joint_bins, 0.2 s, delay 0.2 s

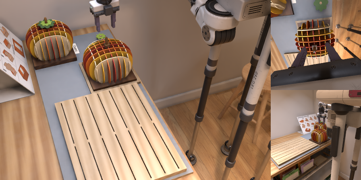R joints 90 105 -75 107 -72 99 -78, 619 -256 249, 0 -1 -100, -99 -14 0, 57. Torso joints 682. Base. Camera 926 901 1016, -26 -68 -69, -94 35 1

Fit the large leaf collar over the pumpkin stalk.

137 126 114 122 122 118 83 171 127 128 128 128
